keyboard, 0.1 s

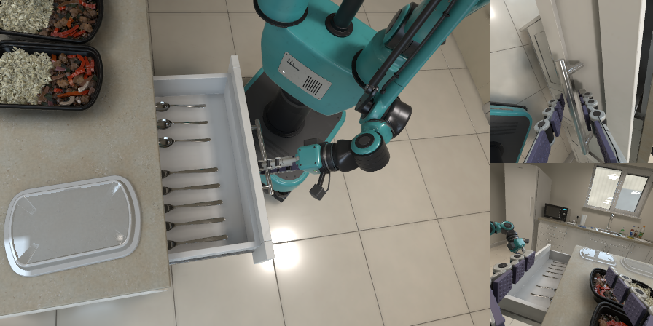R -144 499 545, 32 7 -94, -95 1 -32, 116. L 178 770 283, -72 69 6, -70 -71 -11, 28. Camera 800, 16 92 35, 99 -17 0

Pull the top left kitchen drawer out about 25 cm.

L> z5
